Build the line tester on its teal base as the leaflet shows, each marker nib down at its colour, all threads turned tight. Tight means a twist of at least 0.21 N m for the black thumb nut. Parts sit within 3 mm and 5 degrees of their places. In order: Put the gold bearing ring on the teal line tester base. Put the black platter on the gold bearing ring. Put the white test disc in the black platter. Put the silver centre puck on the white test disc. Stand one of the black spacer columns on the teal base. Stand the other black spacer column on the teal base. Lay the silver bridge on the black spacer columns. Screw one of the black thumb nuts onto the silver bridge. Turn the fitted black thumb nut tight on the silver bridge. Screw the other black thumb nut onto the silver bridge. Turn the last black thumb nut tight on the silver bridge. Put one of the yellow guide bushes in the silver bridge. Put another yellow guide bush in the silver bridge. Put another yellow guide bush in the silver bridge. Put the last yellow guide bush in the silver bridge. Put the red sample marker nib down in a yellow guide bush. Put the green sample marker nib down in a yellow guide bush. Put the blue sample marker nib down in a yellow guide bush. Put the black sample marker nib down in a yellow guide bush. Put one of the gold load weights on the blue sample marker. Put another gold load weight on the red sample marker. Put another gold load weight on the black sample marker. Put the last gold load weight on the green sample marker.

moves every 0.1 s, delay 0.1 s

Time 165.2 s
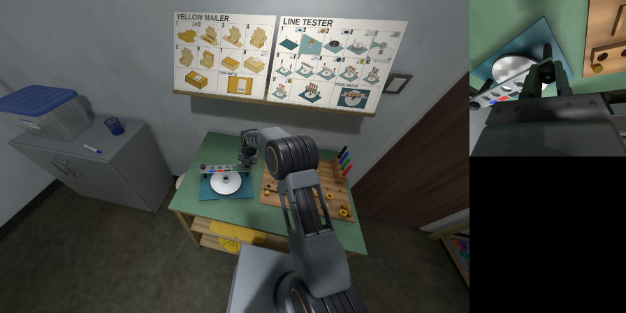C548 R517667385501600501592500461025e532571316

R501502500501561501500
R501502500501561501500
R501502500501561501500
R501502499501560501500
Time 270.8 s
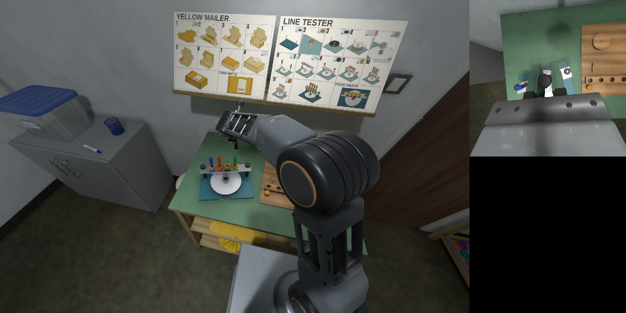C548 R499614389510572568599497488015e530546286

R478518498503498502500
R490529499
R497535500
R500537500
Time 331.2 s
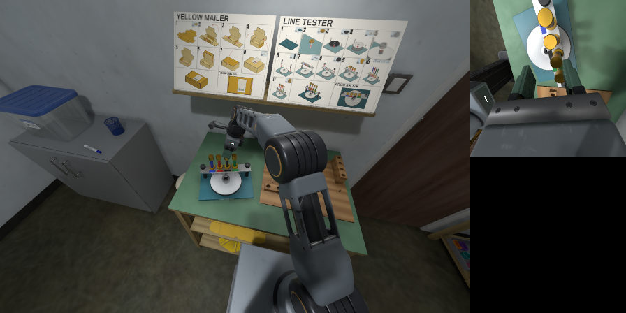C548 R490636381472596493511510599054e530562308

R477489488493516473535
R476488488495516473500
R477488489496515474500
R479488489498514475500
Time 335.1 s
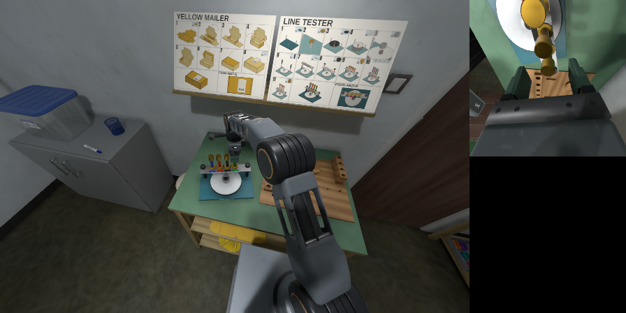C548 R500646384500600500495500600067e526566309

R501511500
R501506500500500500497
hold
R500499500500500500497
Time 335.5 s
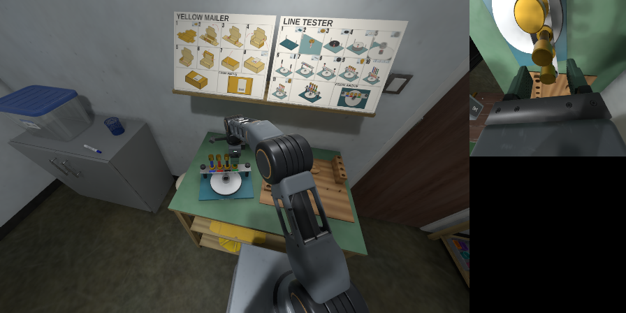C548 R500650385500600500495500600061e526567311

hold
R500500500500500500497
R500500500
R500500500500500500497
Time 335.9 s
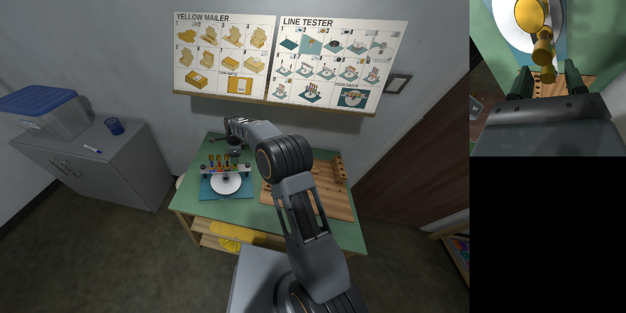C548 R500650385500600500495500600055e526567311

hold
R500500500500500500497
hold
R500500500500500500497
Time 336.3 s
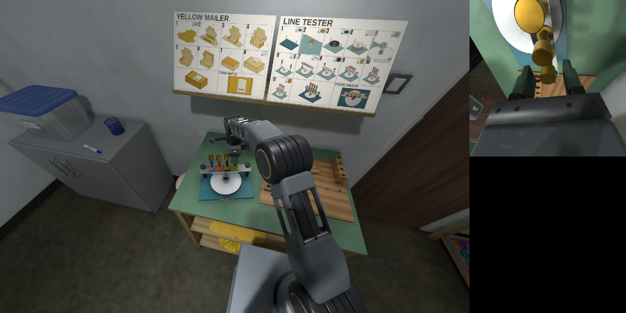C548 R500650385500600500495500600049e526567311

hold
R500500500500500500497
hold
R500500500500500500497
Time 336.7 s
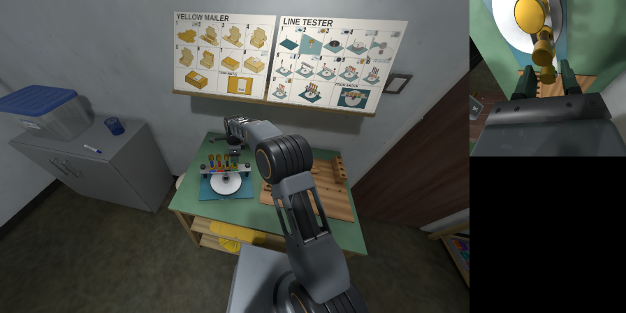C548 R500650385500600500495500600043e526567311

hold
R500499500500500500497
hold
R500500500500500500497
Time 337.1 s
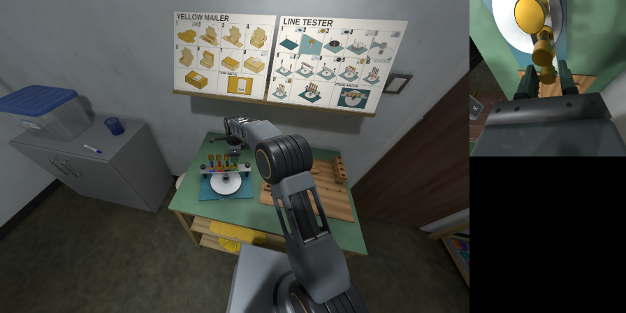C548 R500649385500600500495500600037e526567311

hold
R500500500500500500497
hold
R500500500500500500497
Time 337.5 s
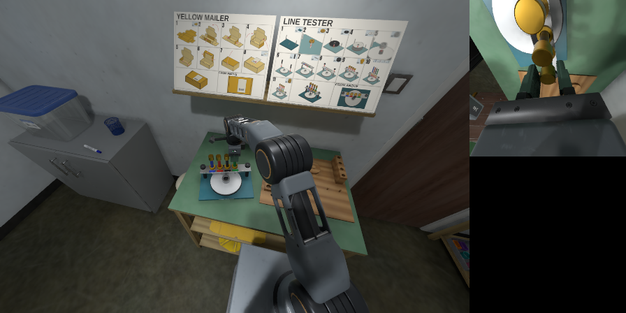C548 R500650385500600500495500600031e526567311

hold
R500500500500500500497
hold
R501500500500500500497
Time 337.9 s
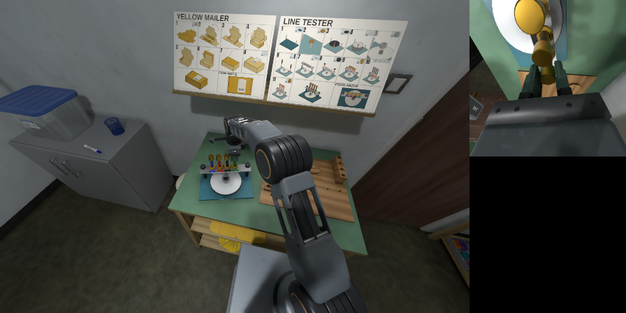C548 R500650385500600500495500600025e526567311

hold
hold
R500500499500500500496
R500500499500500500509
hold
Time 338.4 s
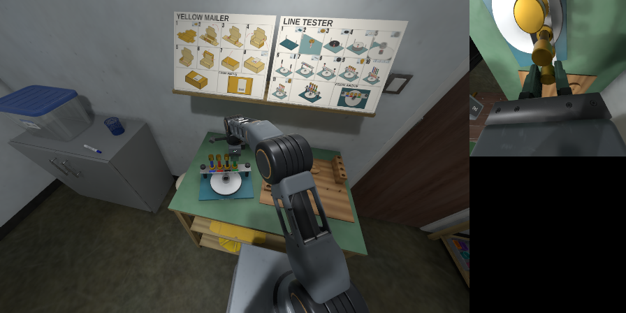C548 R500650384500600500495500600025e526567311

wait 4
R501500501
hold
R502500501
hold
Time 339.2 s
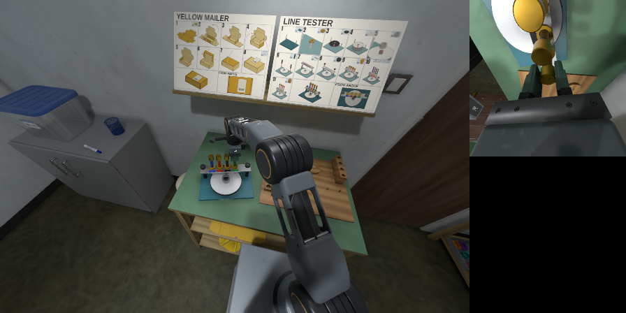C548 R500650385500600500495500600025e526567311

R502500500
hold
R501500500500500500511
hold
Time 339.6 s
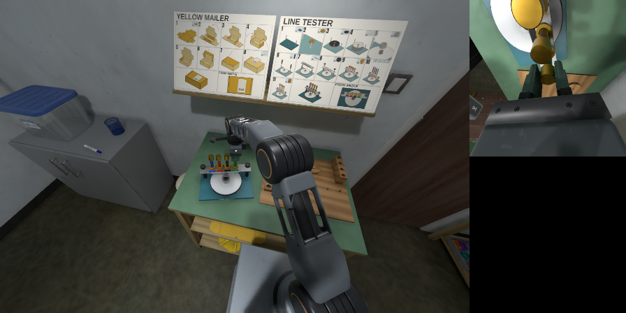C548 R501650385500600500495500600025e526567311

hold
hold
hold
hold
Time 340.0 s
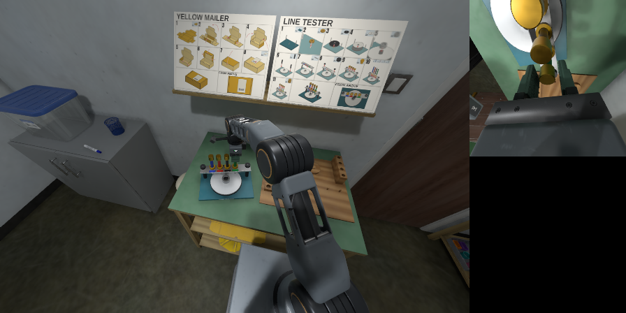C548 R501650385500600500495500600036e526567311

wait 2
R500493500
R500485500
R497475499500502499500
R493469497498505498540
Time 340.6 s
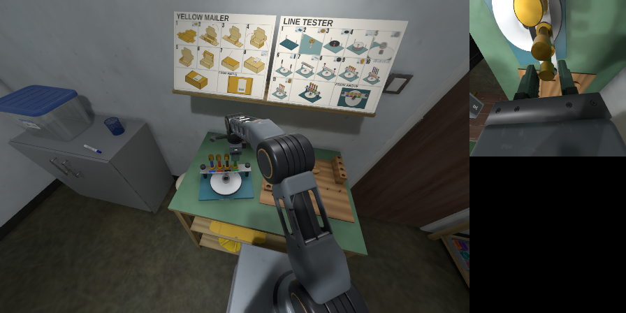C548 R501647385500600500495500600036e527566310

R483470493497511494540
R473476488496517491540
R465483484495521487540
R462486483495523486540
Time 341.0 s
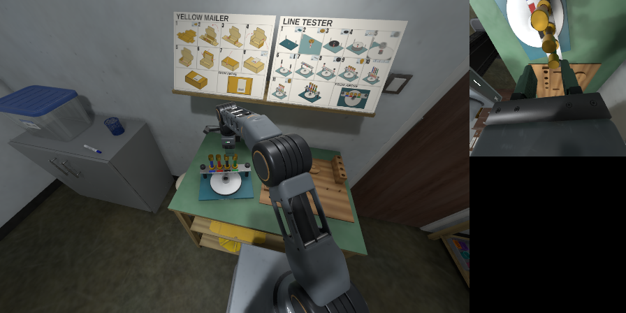C548 R494635382507600496511503599048e522566308

R462487483496524485537
R465488485497522486500
R473491488499517489500
R483495492499511492500
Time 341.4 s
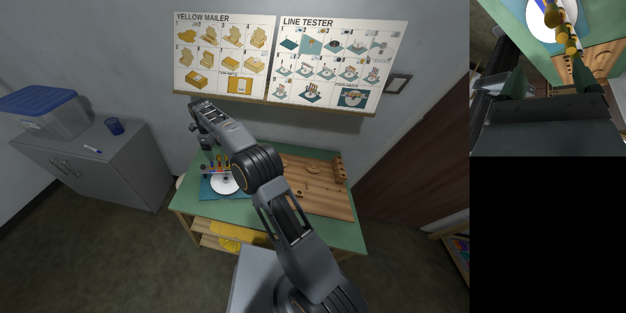C548 R479629375524596485543503590084e511577310

R493497496500505496500
R498500499
hold
hold
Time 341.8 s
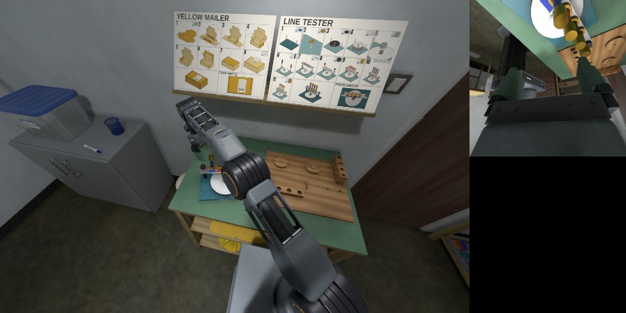C548 R474627373529594483553499585094e506584311

hold
hold
hold
hold
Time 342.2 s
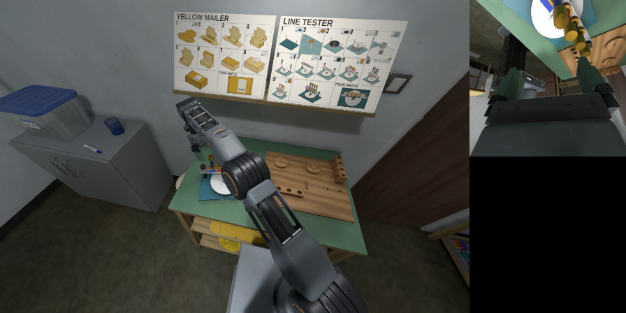C548 R474628373529594483552500585094e506584311

hold
hold
hold
hold
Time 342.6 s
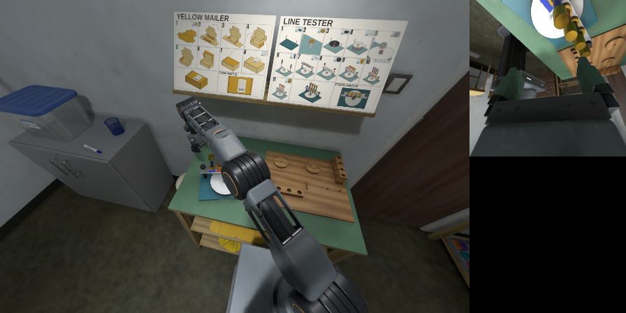C548 R474628373529594483552500585094e506584311

done
